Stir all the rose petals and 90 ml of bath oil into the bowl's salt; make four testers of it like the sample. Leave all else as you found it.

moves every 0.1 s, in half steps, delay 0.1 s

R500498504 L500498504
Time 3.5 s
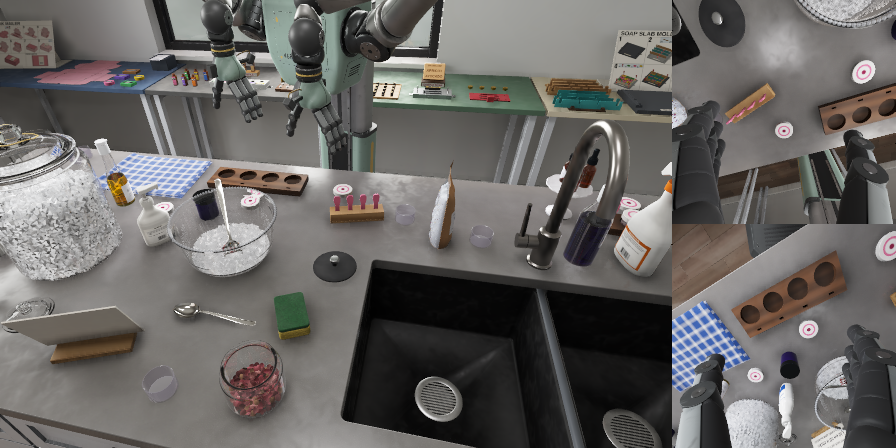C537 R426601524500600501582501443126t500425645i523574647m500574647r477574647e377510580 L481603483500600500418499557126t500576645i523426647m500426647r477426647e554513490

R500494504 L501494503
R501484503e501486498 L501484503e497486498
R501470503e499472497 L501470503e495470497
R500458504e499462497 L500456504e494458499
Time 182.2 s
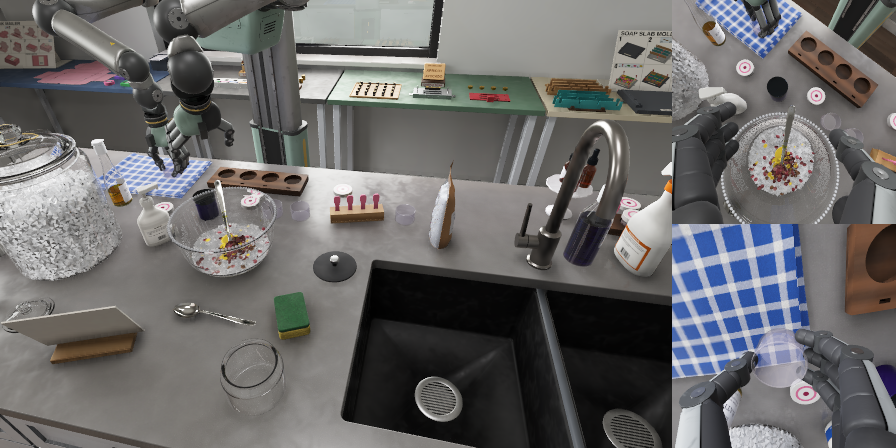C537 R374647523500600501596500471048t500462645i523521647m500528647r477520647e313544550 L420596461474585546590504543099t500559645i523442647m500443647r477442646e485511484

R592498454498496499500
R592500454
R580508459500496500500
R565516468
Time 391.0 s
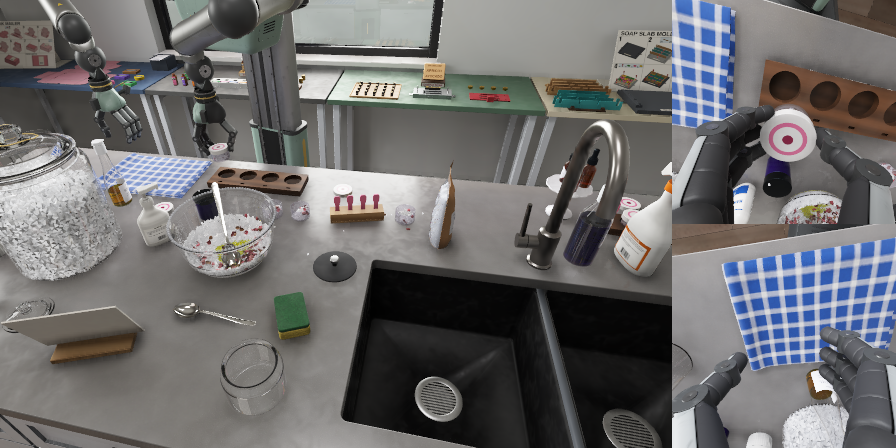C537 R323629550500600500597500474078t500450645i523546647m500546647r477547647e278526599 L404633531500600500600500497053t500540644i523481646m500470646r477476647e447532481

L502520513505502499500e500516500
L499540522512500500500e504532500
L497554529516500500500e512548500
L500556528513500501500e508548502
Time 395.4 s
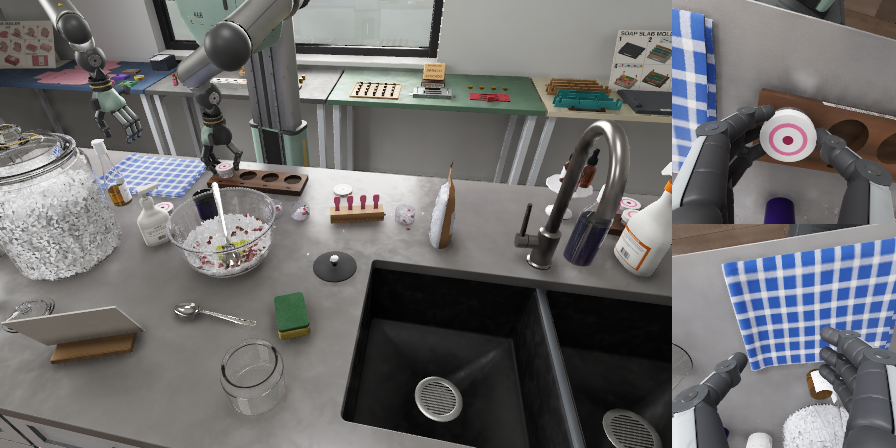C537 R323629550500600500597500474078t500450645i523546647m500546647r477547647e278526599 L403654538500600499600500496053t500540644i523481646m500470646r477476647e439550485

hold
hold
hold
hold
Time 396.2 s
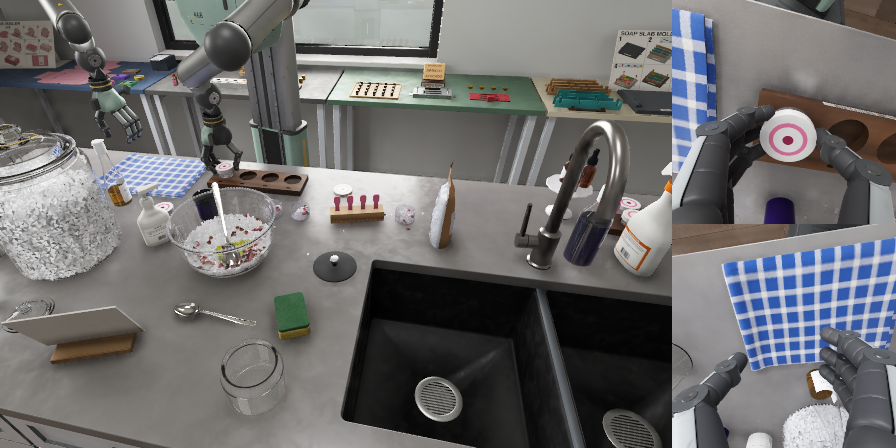C537 R323629550500600500597500474078t500450645i523546647m500546647r477547647e278526599 L403654538500600499600500496053t500540644i523481646m500470646r477476647e439550485

hold
hold
hold
hold
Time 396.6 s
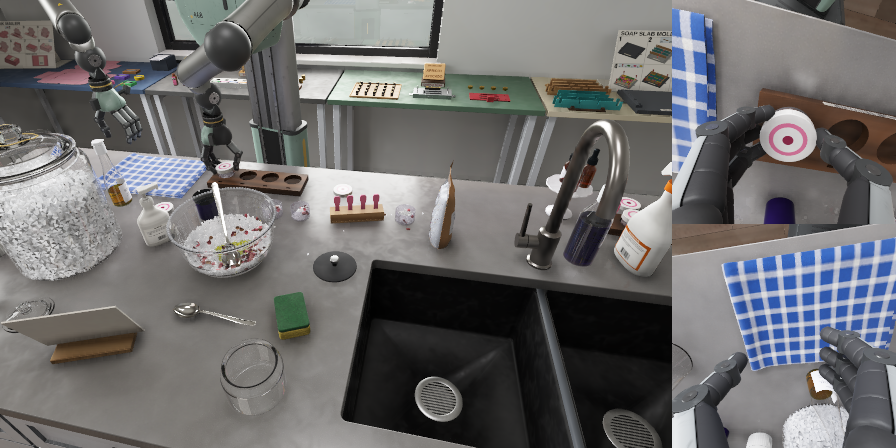C537 R323629550500600500597500474078t500450645i523546647m500546647r477547647e278526599 L403654538500600499600500496053t500540644i523481646m500470646r477476647e439550485

hold
hold
Lt500468492r500518494
Lt500484498i500508498m500508499r500509498
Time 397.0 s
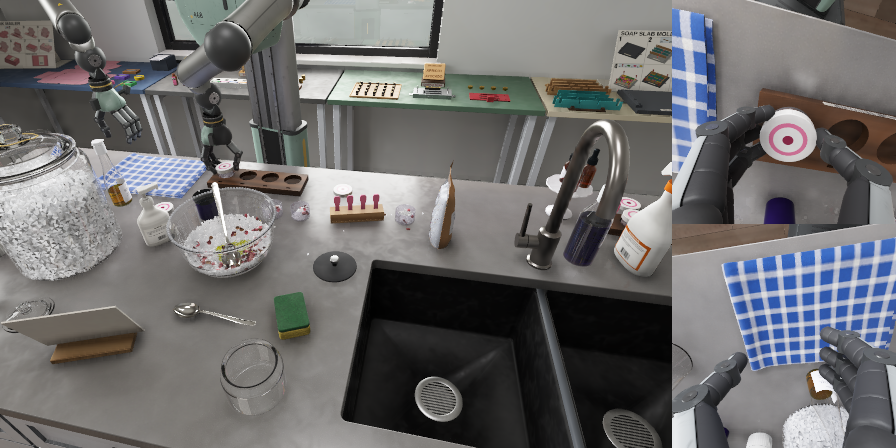C537 R323629550500600500597500474078t500450645i523546647m500546647r477547647e278526599 L403654538500600499600500496053t500540644i523481646m500470646r477476647e439550485

L502500501t500501500i500500501m500500501r500500501
Li500499500m500499500r500499500
hold
L504502500t500499500i500499500m500499500r500499500
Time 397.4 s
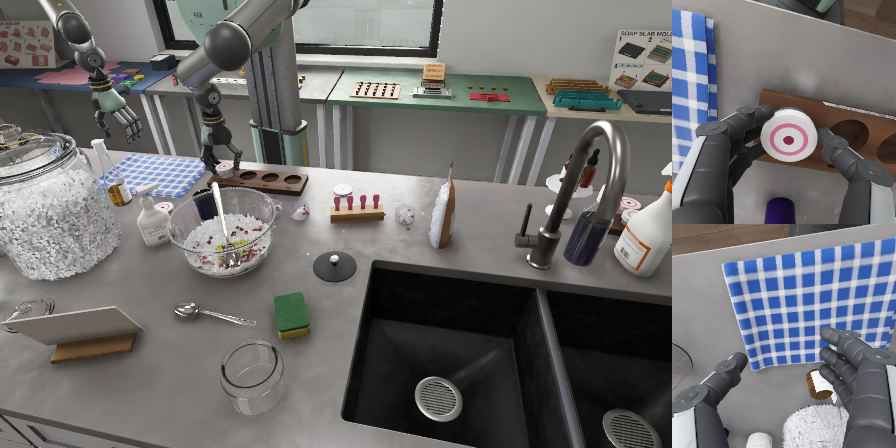C537 R323629550500600500597500474078t500450645i523546647m500546647r477547647e278526599 L403654538500600499600500496057t500543644i523480646m500469646r477475647e439550485

L504498500t500501500i500498500m500498500r500498500
L503486499t500504500i500493500m500494500r500494500
L501470498t500508500i500484500m500491500r500486499
L495454493500502500500t500510500i500479500m500489500r500481499
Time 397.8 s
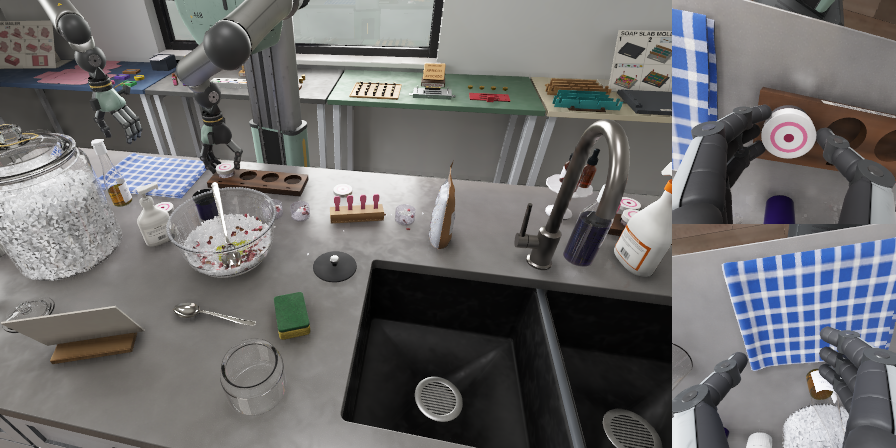C537 R323629550500600500597500474078t500450645i523546647m500546647r477547647e278526599 L403651538500600499600500496065t500546644i523474646m500464646r477469647e439548485

L487448483500504500500t500510500i500478500m500489500r500483499e503452490
L469460461500510500500t500506500r500489500e508454491
L451478441500516500500t500502500i500492500m500495500e508466493
L442490429501518498500t500499500e502474497
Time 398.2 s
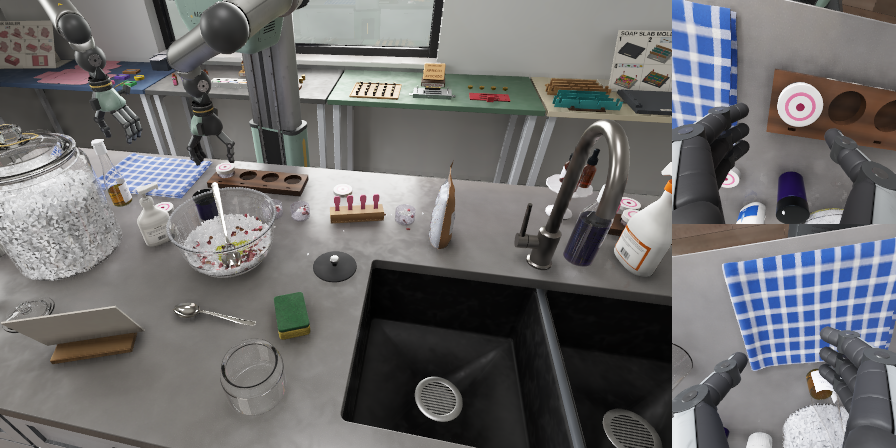C537 R323629550500600500597500474078t500450645i523546647m500546647r477547647e278525599 L396643530500600500599500488084t500554644i523453646m500453646r477453647e440539483

L439492425501518498500e496478500
L439492425500520500500t500497500e489480503
L439492425499520502500
L440492428500518500500t500497500
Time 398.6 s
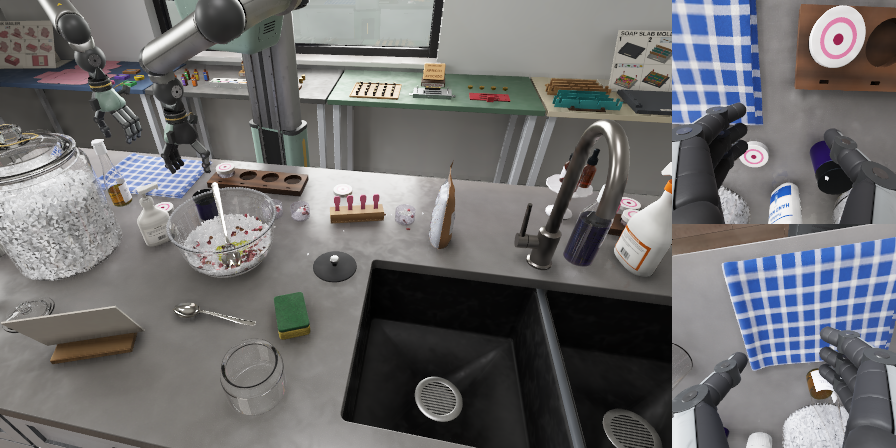C537 R323629550500600500597500474078t500450645i523546647m500546647r477547647e278526599 L382641513500600500596500474082t500552644i523452646m500452646r477452647e438534484

L440492428500518500500t500497500
L443492432500518500500
L449492437497518501500e462488513
L463494453497512501500e468490511
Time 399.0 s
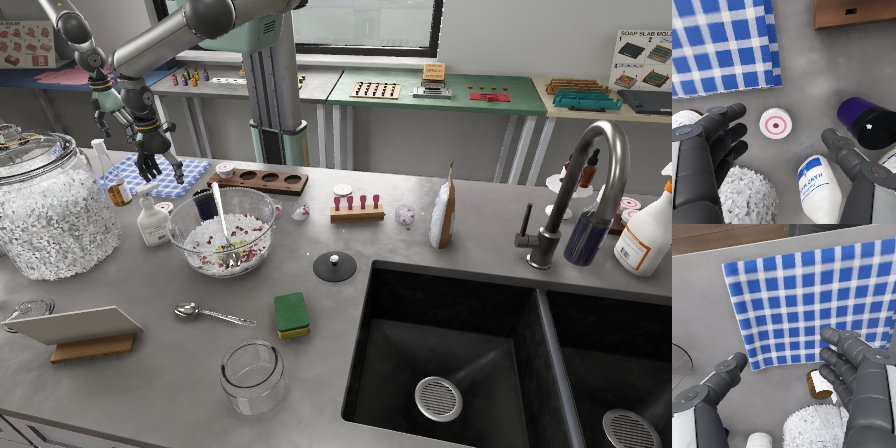C537 R323629550500600500597500474078t500450645i523546647m500546647r477547647e278525599 L369640497500600500592500460080t500550644i523452646m500452646r477452647e431532487

L479496472499506502500
L493498489499504502500
hold
L503498502500500500500
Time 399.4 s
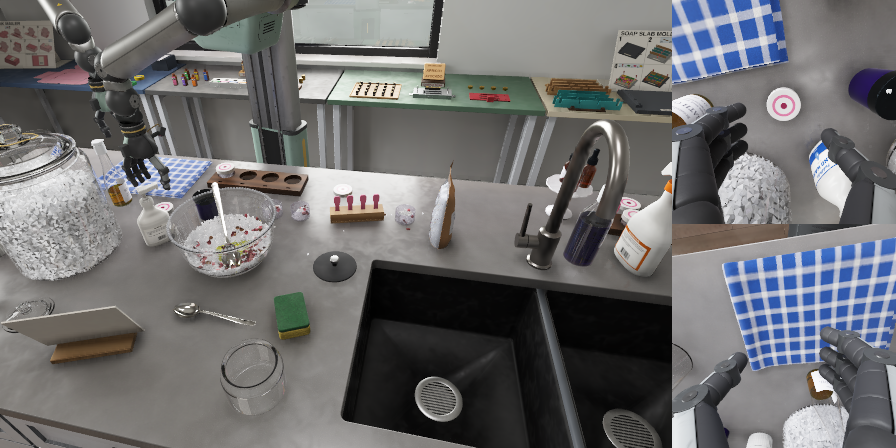C537 R323629550500600500597500474078t500450645i523546647m500546647r477547647e278525599 L366639493500600500590500457080t500550644i523452646m500452646r477452647e429531487

hold
hold
hold
hold
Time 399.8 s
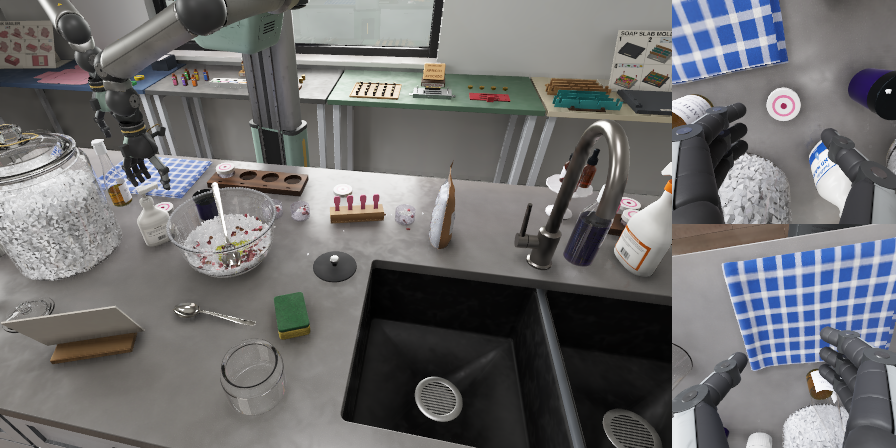C537 R323629550500600500597500474078t500450645i523546647m500546647r477547647e278526599 L365639493500600500591500457080t500550644i523452646m500452646r477452647e429531488

hold
L503516502
L503536502
L502562501
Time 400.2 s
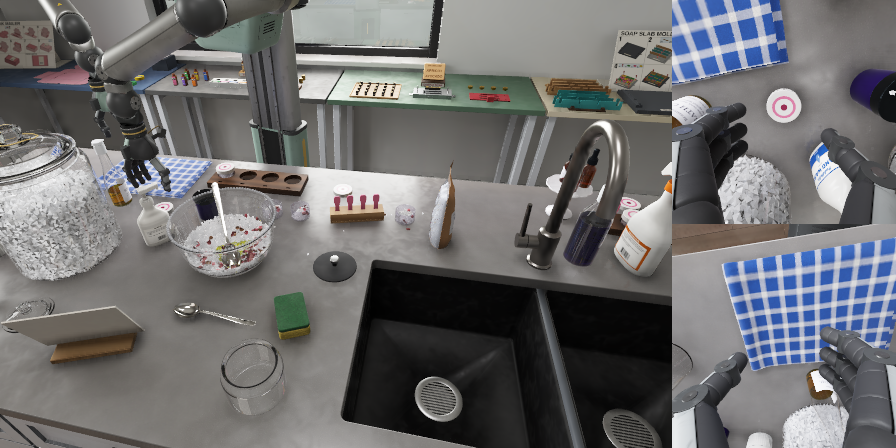C537 R323629550500600500597500474078t500450645i523546647m500546647r477547647e278526599 L366643493500600500590500457080t500550644i523452646m500452646r477452647e428534488

L500578500
L501572503
L502552501
L503534502
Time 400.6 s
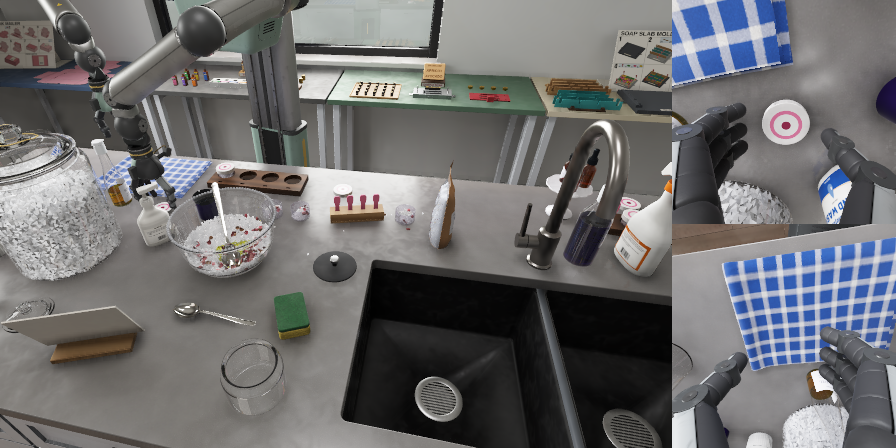C537 R323629550500600500597500474078t500450645i523546647m500546647r477547647e278525599 L365658493500600500591499458080t500550644i523452646m500452646r477452647e425544490

L503520502e492512507
L502508501e493504505
Le494502503
L503502502500498500500
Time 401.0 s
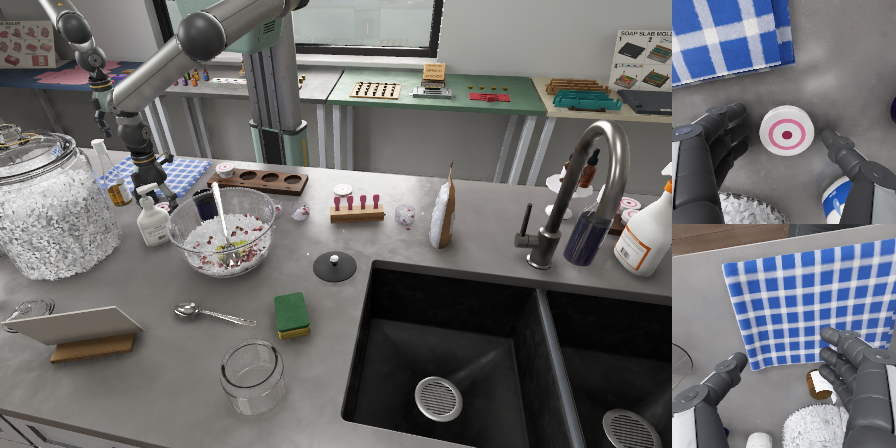C537 R323629550500600500597500474078t500450645i523546647m500546647r477547647e278526599 L365661493500600500591500457080t500550644i523453646m500452646r477452646e425545491

hold
hold
hold
Li500501500m500502500r500501500
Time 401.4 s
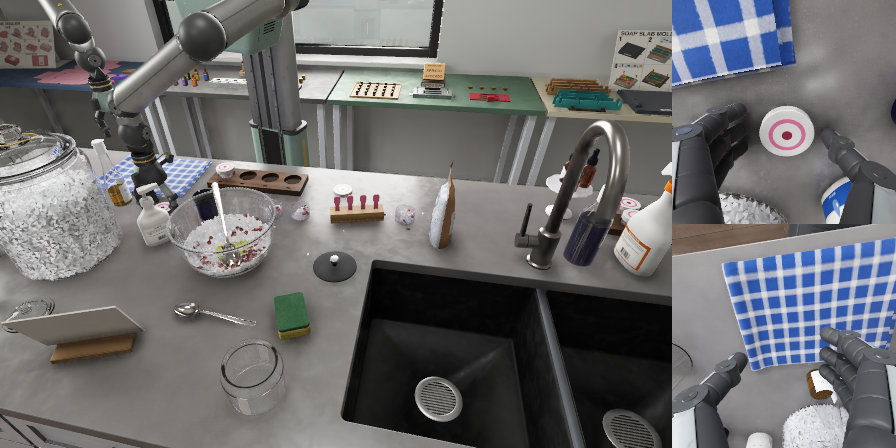C537 R323629550500600500597500474078t500450645i523546647m500546647r477547647e278526599 L365661493499600500591501458080t500550644i523453646m500452646r477452646e425545491

Lt500496500i500505500m500505500r500505500
Lt500495500i500506500m500506500
L504502500m500506500r500505500
Lt500496500i500506500m500506500r500505500
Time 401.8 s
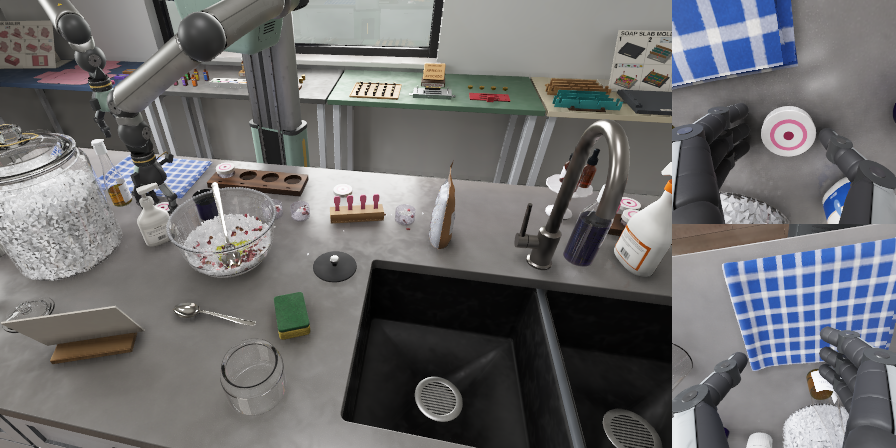C537 R323629550500600500597500474078t500450645i523546647m500546647r477547647e278526599 L365661493499600500591501458073t500547644i523455646m500456646r477455646e425546491

Lr500505500
Lt500495500i500505500m500505500r500505500
Lt500495500i500505500m500505500r500505500
Lt500495501i500505501m500505501r500505501
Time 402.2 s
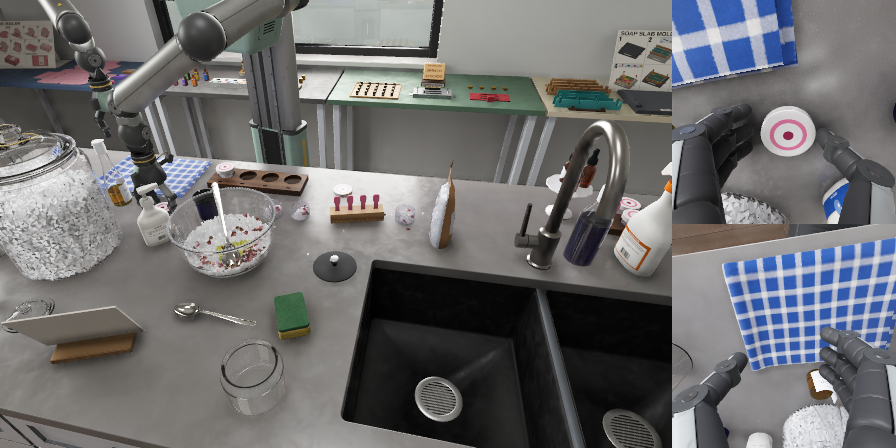C537 R323629550500600500597500474078t500450645i523546647m500546647r477547647e278526599 L365661493499600500591501458064t500542644i523459646m500460646r477459646e425546491

Lt500495501i500505501m500505501r500505501
Lt500495500i500505500m500505500r500505500
Lt500495500i500505500m500505500r500505500
Lt500495500i500505500m500505500r500505500
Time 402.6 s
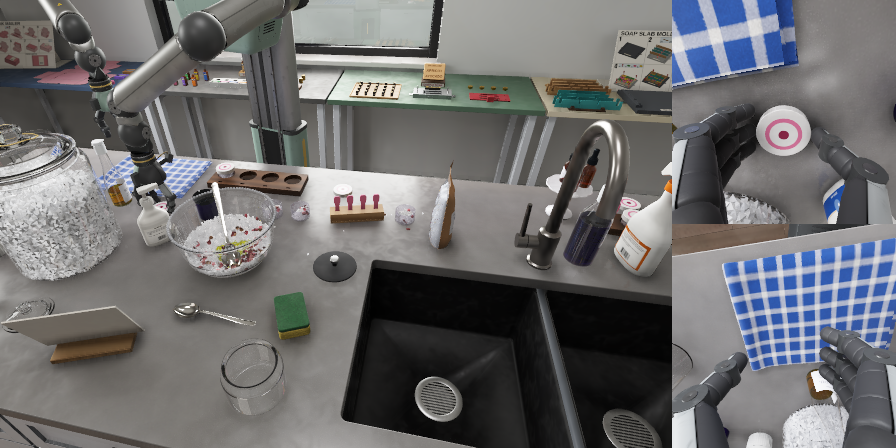C537 R323629550500600500597500474078t500450645i523546647m500546647r477547647e278526599 L365661493499600500591501458058t500538645i523463646m500462647r477463647e425545491

Lt500501500i500505500m500501500r500505500
Lt500501500i500505500r500505500
Li500505500r500505500
Li500505500m500501500r500505500
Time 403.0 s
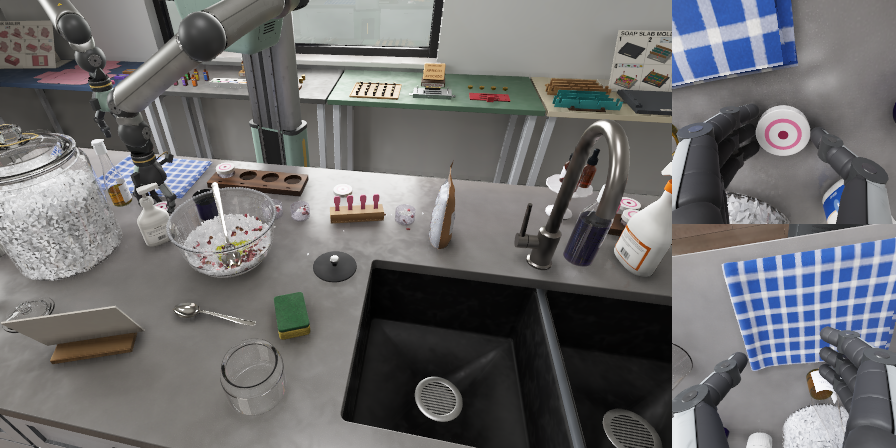C537 R323629550500600500597500474078t500450645i523546647m500546647r477547647e278526599 L365661493499600500591501458058t500538645i523466647m500462647r477466647e425545491

Li500505500r500505500
Li500505500r500505500
Li500505500r500505500
Li500505500r500505500
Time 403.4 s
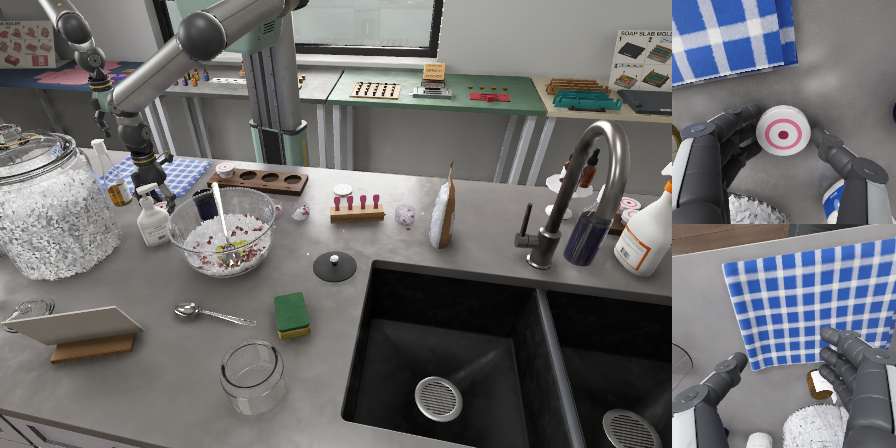C537 R323629550500600500597500474078t500450645i523546647m500546647r477547647e278526599 L365661493499600500591501458058t500538645i523469647m500462647r477469647e425545491

Li500505500r500505500
Li500505500r500506500
Li500505500
Li500505500
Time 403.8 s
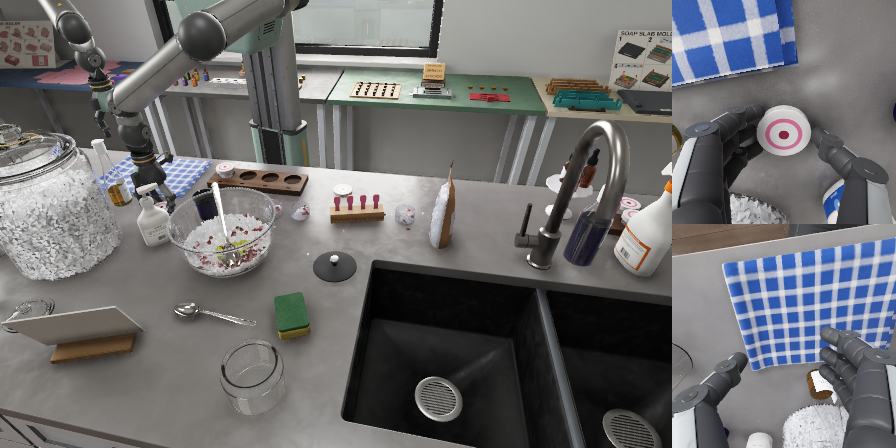C537 R323629550500600500597500474078t500450645i523546647m500546647r477547647e278526599 L365661493499600500591501458059t500538645i523472647m500462647r477471647e425545491

Li500505500r500501500
Lt500490499i500505499m500505500r500505499
Lt500477495i500511497m500511498r500511497
Lt500467489i500517495m500517497r500518495
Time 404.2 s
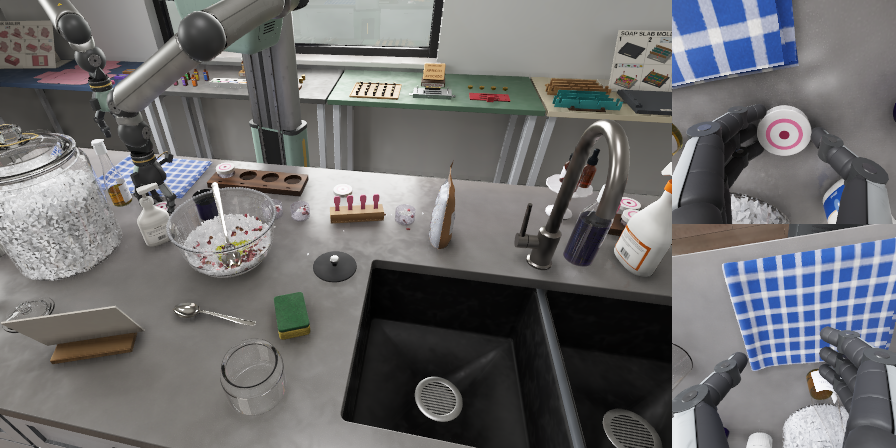C537 R323629550500600500597500474078t500450645i523546647m500546647r477547647e279526599 L365661493499600500591501458055t500536645i523473647m500464647r477471647e425545491

Lt500468489i500517495m500517497r500518495
Lt500468489i500518495m500519496r500520494
Lm500520496
hold
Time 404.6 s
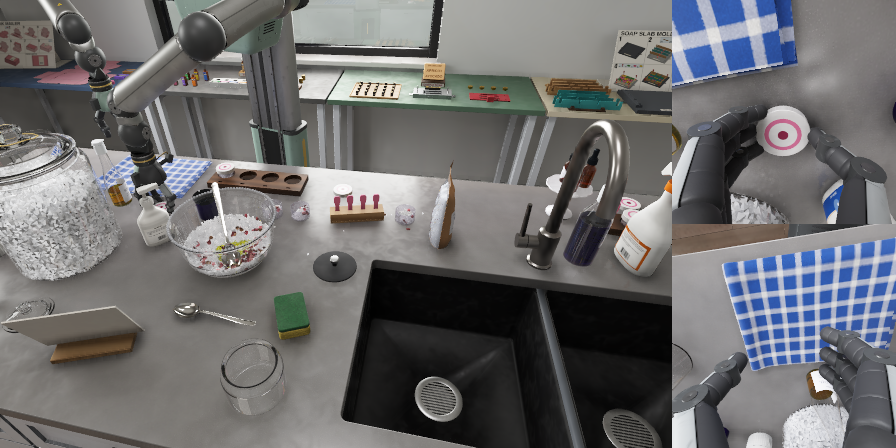C537 R323629550500600500597500474078t500450645i523546647m500546647r477547647e278526599 L365661493499600500591501458053t500535644i523474646m500464646r477472647e425545491

hold
L507490500
L507472500
L507442500500502500500
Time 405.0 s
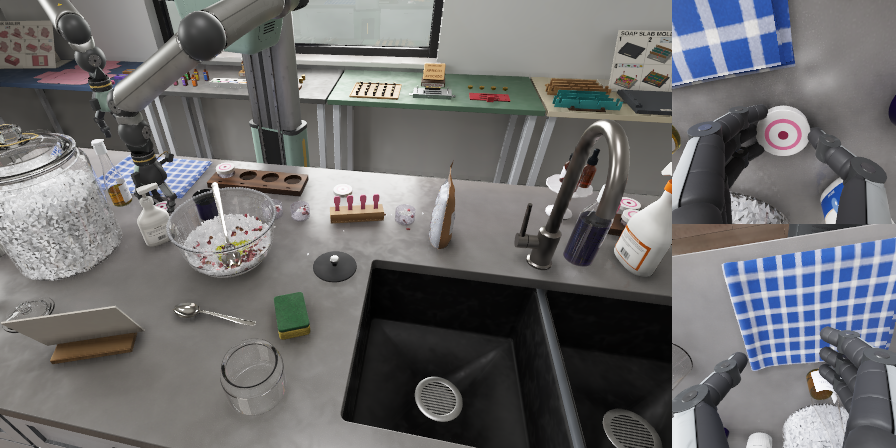C537 R323629550500600500597500474078t500450645i523546647m500546647r477547647e278526599 L365658493500600500591500458053t500535644i523474646m500464646r477472647e426544490

L513418498500504500500
L524404498500508500500
L536402498501512498500e536428482
L542402495501514498500e541426485
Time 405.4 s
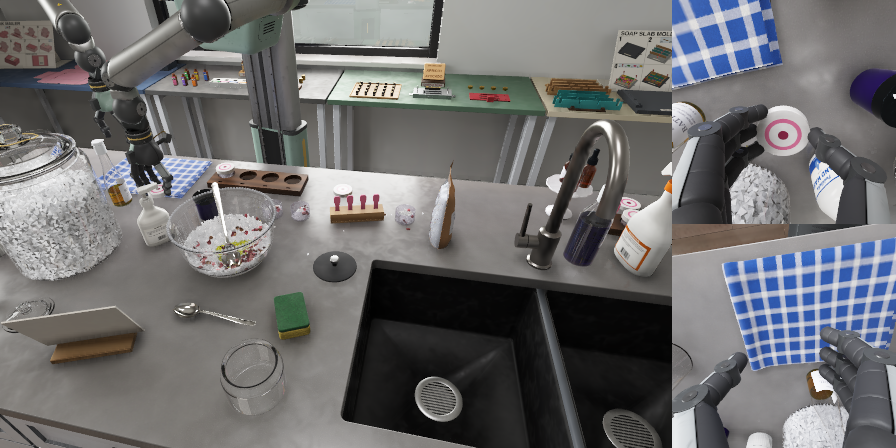C537 R323629550500600500597500474078t500450645i523546647m500546647r477547647e278526599 L370639493499600500588501453053t500535644i523474646m500464646r477472647e433530486

L543400493501516498500e544430489
L547408495500518500500e549436492
L554418495500518500500
L570438492501520498500
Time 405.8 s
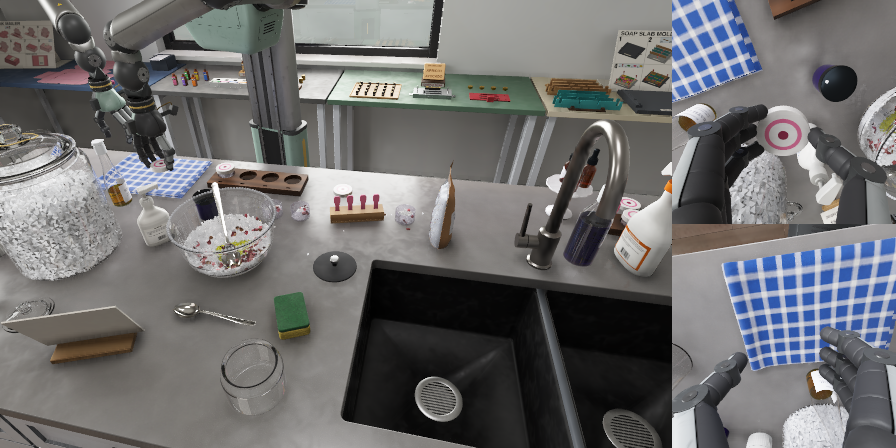C537 R323629550500600500597500474078t500450645i523546647m500546647r477547647e278526599 L380619492499600500581500442053t500535644i523474646m500464646r477472647e446516483

L584458491501522498500
L596480491501526498500
L607490488501528498500
L611498488501528498500e601490501
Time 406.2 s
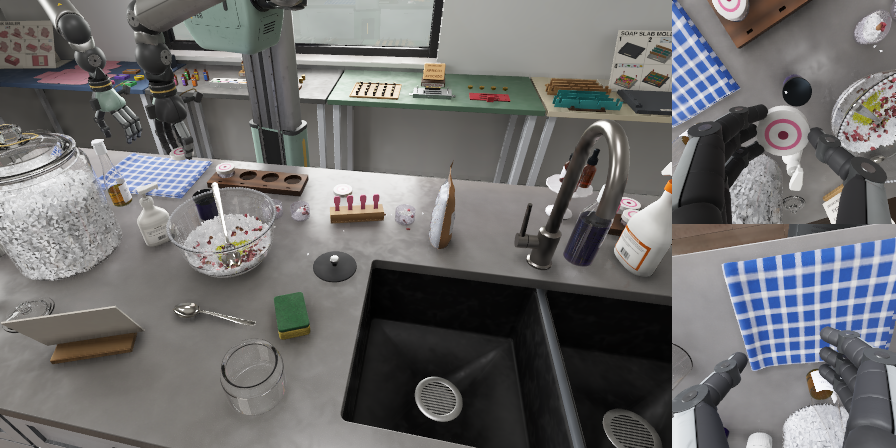C537 R323629550500600500597500474078t500450645i523546647m500546647r477547647e278526599 L400613490500600500568500427053t500535644i523474646m500464646r477472647e466511482

L611500488500528500500e602492508
L608498489500528500500
L610498490501528498500
L608498489501528498500
